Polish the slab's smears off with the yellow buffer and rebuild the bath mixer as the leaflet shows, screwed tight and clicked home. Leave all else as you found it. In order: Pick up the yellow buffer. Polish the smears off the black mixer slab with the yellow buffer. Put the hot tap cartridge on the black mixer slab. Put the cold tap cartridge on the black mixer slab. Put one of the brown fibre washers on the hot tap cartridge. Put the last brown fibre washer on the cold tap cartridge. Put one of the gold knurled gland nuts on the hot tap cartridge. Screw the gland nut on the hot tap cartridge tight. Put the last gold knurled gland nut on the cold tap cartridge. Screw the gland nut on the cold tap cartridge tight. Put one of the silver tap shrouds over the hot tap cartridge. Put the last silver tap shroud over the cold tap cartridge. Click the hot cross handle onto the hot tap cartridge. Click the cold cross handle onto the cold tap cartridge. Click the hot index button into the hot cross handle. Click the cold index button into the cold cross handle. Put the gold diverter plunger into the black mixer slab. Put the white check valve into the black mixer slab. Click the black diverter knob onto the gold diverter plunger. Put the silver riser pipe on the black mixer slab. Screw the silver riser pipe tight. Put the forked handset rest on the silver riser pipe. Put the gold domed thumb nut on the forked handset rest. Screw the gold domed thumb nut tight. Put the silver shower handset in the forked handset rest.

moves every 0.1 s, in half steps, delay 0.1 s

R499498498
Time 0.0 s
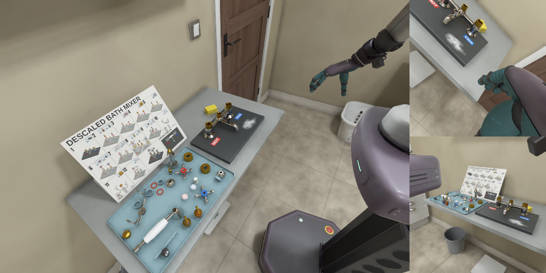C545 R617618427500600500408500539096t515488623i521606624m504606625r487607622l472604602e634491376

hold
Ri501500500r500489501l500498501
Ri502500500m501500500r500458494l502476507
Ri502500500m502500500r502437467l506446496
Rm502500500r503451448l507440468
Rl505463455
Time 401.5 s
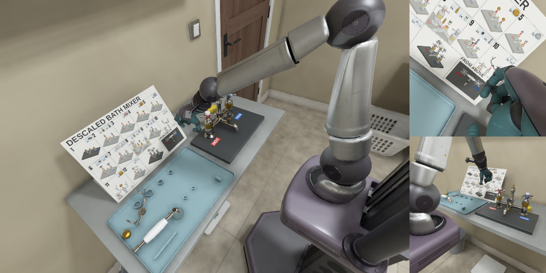C545 R469630387501600501412500547025t516519607i516575608m506544574r490540566l478539560e569533359

R417536375499434502500
R418536373500434500500
R419534376499434502500e422570568
R417534375499436502500e413582567
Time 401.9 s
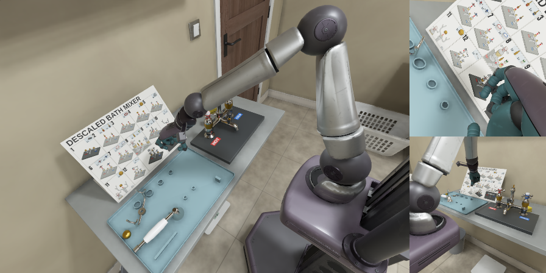C545 R454637366500600501401500510024t516520606i516574608m506544574r490540566l478539560e558540369

R419536376499436502500
R419536376499436502500
R419536376499436502500
R422534382499436502500
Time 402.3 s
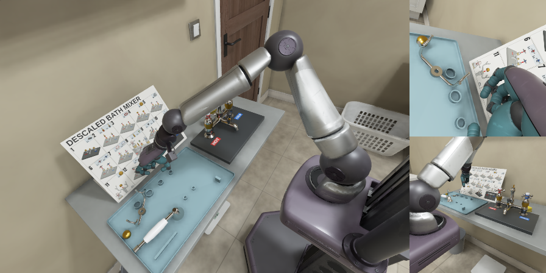C545 R440643344500600501404500472024t516520606i516574608m506544574r490540566l478539560e543555379

R429536392500440500500
R449544420500456500500
R470550451
R489540479
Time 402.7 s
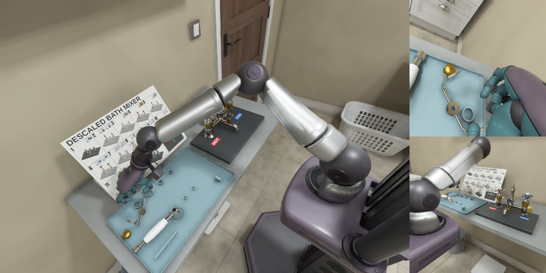C545 R427650326501600501419501441024t516520606i516574608m506544574r490540566l478539560e526574379

R499522494499498502500
hold
R503500500
hold
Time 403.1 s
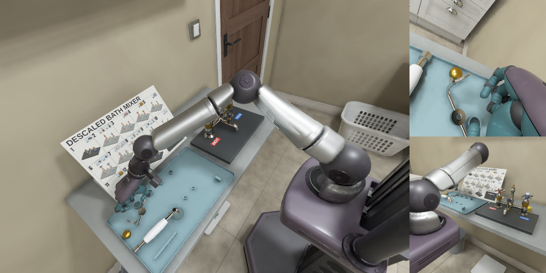C545 R426655323500600500421500438024t516520606i516574608m506544574r490540566l478539560e522578378

hold
R503524500e495518504
R503550500e489530504
R503570500e484540505
R503572500
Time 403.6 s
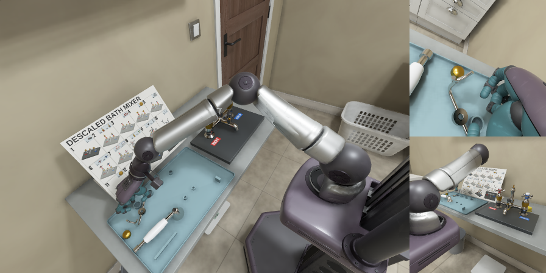C545 R426659323500600500421500438024t516520606i516574608m506544574r490540566l478539560e522580379

R503560500
R503544500
R503524500
hold
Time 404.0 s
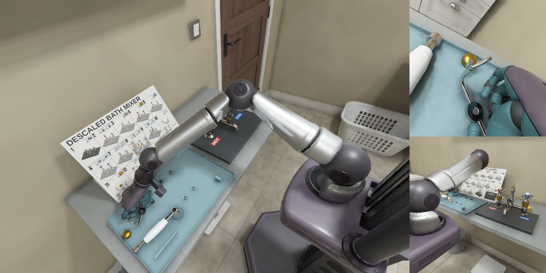C545 R426669323500600500421500438024t516520606i516574608m506544574r490540566l478539560e519585379

hold
hold
Rt501504500i501495500
hold
Ri501495500
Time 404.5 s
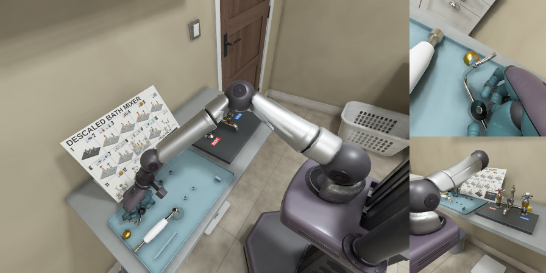C545 R426671323500600500421500438023t516520606i517573607m506544574r490540566l478539560e519586379

Rt500503500i500495500
hold
Rt500502500i500496501
Rt501503500i501496501
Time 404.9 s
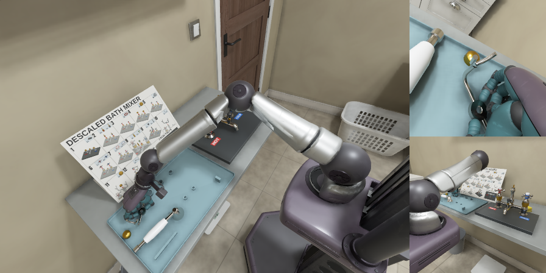C545 R426671323500600500421500438015t517525606i517566607m506544574r490540566l478539560e519586379

Rt500502500i500498500
Rt500501499i500499499l500500499
Rt500503498i500497498m500500497r500500497l501500498
Rt500505498i501495498l501500497
Ri501495498m500500497r500500497
R502494501t500505498i501493497m500500497r500500497l501500497
